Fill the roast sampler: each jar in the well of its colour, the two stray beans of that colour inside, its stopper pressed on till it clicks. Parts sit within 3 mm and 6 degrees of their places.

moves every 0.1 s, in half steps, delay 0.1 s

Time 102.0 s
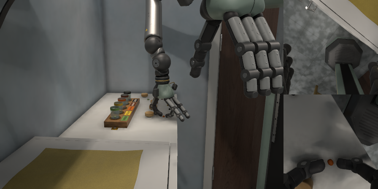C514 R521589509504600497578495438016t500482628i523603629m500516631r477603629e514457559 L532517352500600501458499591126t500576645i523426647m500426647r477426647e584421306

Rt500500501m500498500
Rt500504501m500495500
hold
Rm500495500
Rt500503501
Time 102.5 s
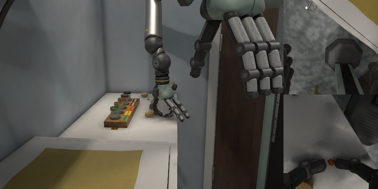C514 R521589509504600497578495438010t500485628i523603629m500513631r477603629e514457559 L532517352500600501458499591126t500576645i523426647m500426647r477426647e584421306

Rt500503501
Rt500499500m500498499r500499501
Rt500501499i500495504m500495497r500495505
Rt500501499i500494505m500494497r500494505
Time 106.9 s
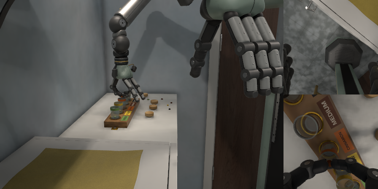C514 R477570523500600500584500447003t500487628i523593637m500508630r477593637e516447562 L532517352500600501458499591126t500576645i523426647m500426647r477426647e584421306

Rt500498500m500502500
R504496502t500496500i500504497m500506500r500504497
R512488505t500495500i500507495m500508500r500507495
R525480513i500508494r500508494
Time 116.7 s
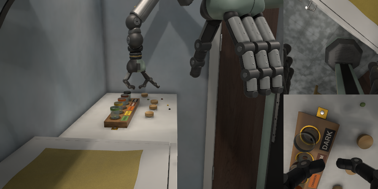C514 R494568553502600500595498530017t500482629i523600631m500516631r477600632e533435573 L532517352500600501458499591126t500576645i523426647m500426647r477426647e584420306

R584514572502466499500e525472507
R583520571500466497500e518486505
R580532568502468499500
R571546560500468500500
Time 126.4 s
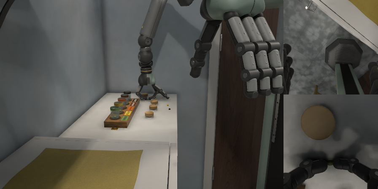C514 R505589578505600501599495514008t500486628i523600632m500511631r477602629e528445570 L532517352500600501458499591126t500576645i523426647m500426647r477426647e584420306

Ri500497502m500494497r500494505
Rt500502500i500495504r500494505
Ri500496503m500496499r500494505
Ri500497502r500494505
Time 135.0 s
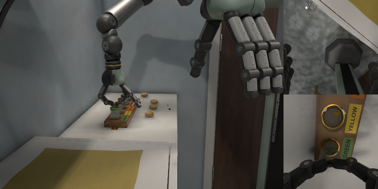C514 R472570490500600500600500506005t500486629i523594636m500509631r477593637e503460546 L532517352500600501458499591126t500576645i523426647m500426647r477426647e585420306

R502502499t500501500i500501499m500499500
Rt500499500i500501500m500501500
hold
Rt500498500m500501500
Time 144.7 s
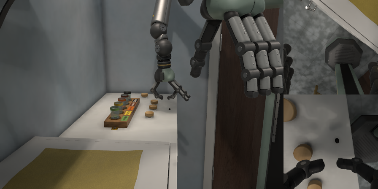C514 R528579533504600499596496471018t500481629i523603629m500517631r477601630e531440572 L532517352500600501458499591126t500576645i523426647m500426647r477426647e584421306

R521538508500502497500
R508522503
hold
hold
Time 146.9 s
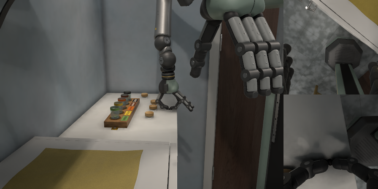C514 R530589534505600499595495470005t500487628i523602630m500509630r477602629e527448569 L532517352500600501458499591126t500576645i523426647m500426647r477426647e584421306

R503502500i500494505m500496499r500494505
Rt500502500i500494505r500494505
Ri500493505r500493505
Ri500493504r500493504
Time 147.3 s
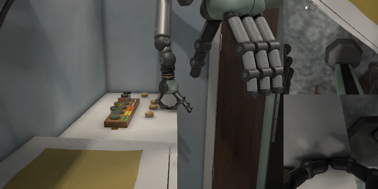C514 R530589534505600499595495470003t500487627i523594636m500507629r477594636e527448569 L532517352500600501458499591126t500576645i523426647m500426647r477426647e584421306

Ri500494504m500496498r500493504
Ri500494503r500493504
R503496500t500501501m500497499r500496503
R503490500i500498501r500499501
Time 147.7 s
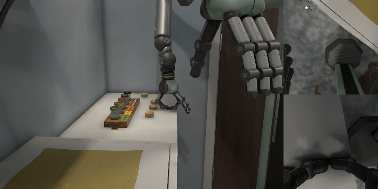C514 R530589534505600499595495470003t500487627i523587641m500507630r477587640e527448569 L532517352500600501458499591126t500576645i523426647m500426647r477426647e584421306

R503484500i500502499m500498499r500502499
R502478499t500502500i500504498m500498499r500503498
R500468500i500504498r500504498
R494458502i500504498r500504498
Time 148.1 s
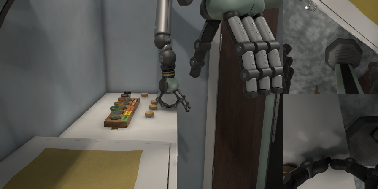C514 R530587534505600499595495470002t500487628i523586641m500507630r477587641e528446570 L532517352500600501458499591126t500576645i523426647m500426647r477426647e584421306

R475444511500502503500i500503498r500503498
R452434521i500502498e533448516 Le498498501
R431442531501502502500r500501499
R416456534500504503500i500502499r500502499
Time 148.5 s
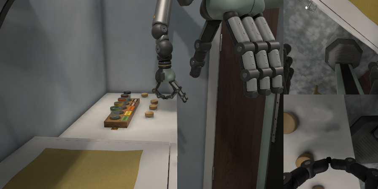C514 R522573538504600499595496470002t500487629i523590638m500507630r477591638e535434574 L532517352500600501458499591126t500576645i523426647m500426647r477426647e584420306

R409470539
R405478540501502502500
R404486539503502503500
R407490539503504503500r500501499
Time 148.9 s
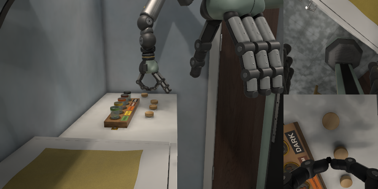C514 R504568545502600499595497468002t500487629i523592637m500507630r477593637e535433574 L532517352500600501458499591126t500576645i523426647m500426647r477426647e584420306

R411494538
R418500534500502503500
R443510523501502504500
R471518512
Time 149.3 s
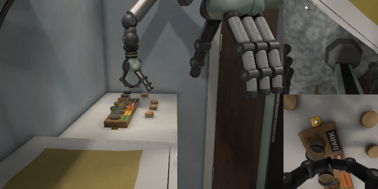C514 R484567553501600499594499466002t500487629i523592637m500507630r477593637e530438571 L532517352500600501458499591126t500576645i523426647m500426647r477426647e584420306

R490514504
hold
R503498500
hold
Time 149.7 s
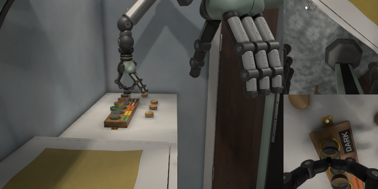C514 R480570555500600500594500465002t500487629i523592637m500507630r477594636e528441570 L532517352500600501458499591126t500576645i523426647m500426647r477426647e585420306

Rm500498499r500499500
R502500499t500501500m500499500r500499500
R502502499t500499500m500501500r500501500
hold
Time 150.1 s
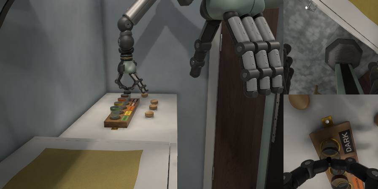C514 R480570555500600500594500465002t500488629i523592637m500507631r477592637e528441570 L532517352500600501458499591126t500576645i523426647m500426647r477426647e585420306

Rt500498500m500501500
Rt500497500i500503498m500505500r500502498
R503496500t500494500i500507495m500508500r500504497
R501486507t500495500i500508494
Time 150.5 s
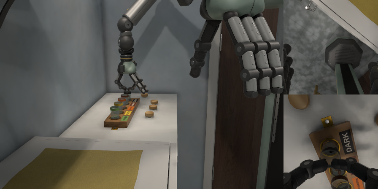C514 R480570555500600500594500465007t500485629i523594636m500510630r477594636e527441570 L532517352500600501458499591126t500576645i523426647m500426647r477426647e585420306

R500478518t500501500i500506495m500502500
R497484545t500499500i500504496m500503500r500504497
R495496571t500495500m500505500r500504496
R494508587t500491500i500503497m500509500r500504496
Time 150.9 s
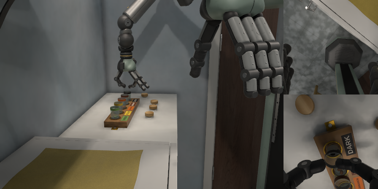C514 R479568562500600500594500465015t500483629i523600632m500516630r477599633e529439571 L532517352500600501458499591126t500576645i523426647m500426647r477426647e585420306

R492520592t500489501i500502498m500511500
R495536579t500488500m500511500
R494548563t500491501m500509500
R498546537
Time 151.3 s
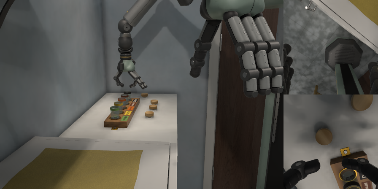C514 R477573579500600500594500465036t500473629i523599633m500526631r477602629e527443570 L532517352500600501458499591126t500576645i523426647m500426647r477426647e585420306

R500536516t500497500i500503498
R503518503
Ri500504496
hold
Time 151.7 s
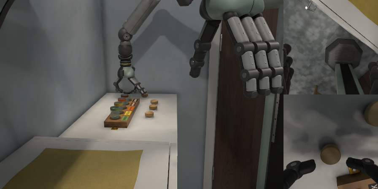C514 R477581584500600500594500465047t500467629i523600632m500532631r477602629e523450567 L532517352500600501458499591126t500576645i523426647m500426647r477426647e585420306

hold
R500516500500496500500m500498500
R500534500500492500500t500500501
R500532497t500502500i500497503m500495498r500497503
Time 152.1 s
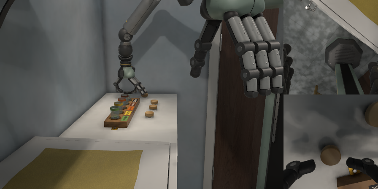C514 R476582584500600500594500466047t500467629i523602629m500531631r477602629e523451566 L532517352500600501458499591126t500576645i523426647m500426647r477426647e585420306

R502520499i500501500m500498500r500501500
Rt500505500m500496501
R504500499500498500500t500507500m500496501
Rm500495500
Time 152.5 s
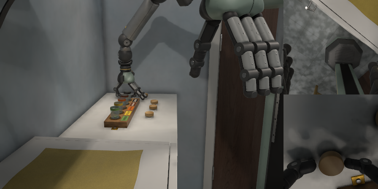C514 R476588584500600500595500468041t500469629i523602629m500528630r477602629e521456564 L532517352500600501458499591126t500576645i523426647m500426647r477426647e585420306

Rm500495500r500501499
Rt500499499m500499499
Rt500501499i500499500m500495498r500499500
R502494499t500503498i500496503m500492496r500497503
R502482499500502500500t500505498i500494505m500491497r500494505
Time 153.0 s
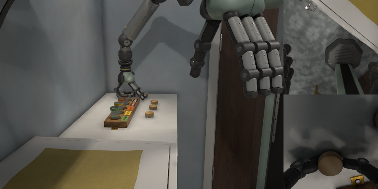C514 R476588584500600500595500469034t500472629i523600631m500524630r477600631e521456564 L532517352500600501458499591126t500576645i523426647m500426647r477426647e585420306

R503464497500506500500t500506498i500495504m500491497r500494505
R504440489501512502500t500506498i500496503r500493505
R503424479500518500500i500497502m500491497
R504424456500520500500t500506498i500497502r500497502
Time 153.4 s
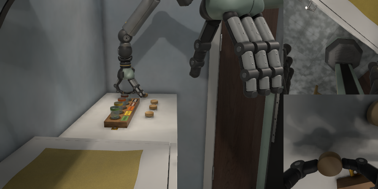C514 R476581583500600500594500465032t500473629i523592638m500523630r477592638e523449567 L532517352500600501458499591126t500576645i523426647m500426647r477426647e585420306

R503434434500522500500
R503458418500522500500
R503478407499522498500
R504492401499522498500
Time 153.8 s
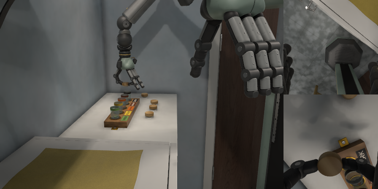C514 R477567570500600501587501450032t500473629i523587641m500523630r477587641e529439571 L532517352500600501458499591126t500576645i523426647m500426647r477426647e585420306

R502498402500522500500
R505498405500522500500
R505498411500520500500
R503498434500514500500
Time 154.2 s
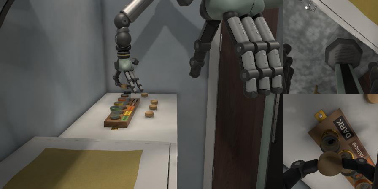C514 R477566549500600500577500436032t500473629i523587641m500523630r477587641e527441570 L532517352500600501458499591126t500576645i523426647m500426647r477426647e584420306

R502498453498510501500
R504498478
R505498493500502500500
hold
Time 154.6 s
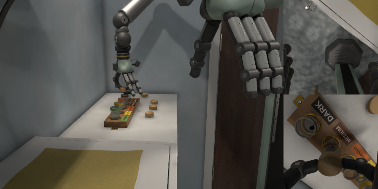C514 R477566539500600500572500430032t500473629i523587641m500523630r477587641e524443568 L532517352500600501458499591126t500576645i523426647m500426647r477426647e584420306

hold
R503508500
R506518500
R506518500
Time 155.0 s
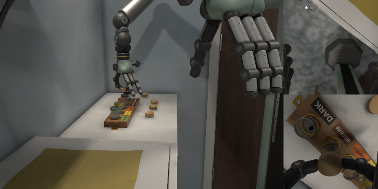C514 R477567539500600500571500430032t500473629i523587641m500523630r477587641e524444568 L532517352500600501458499591126t500576645i523426647m500426647r477426647e584420306

R503512500t500505499i500501499m500493498r500501499
R502508499t500502499m500498499r500501500
R502504499t500499500i500501500m500500499
Rm500500499
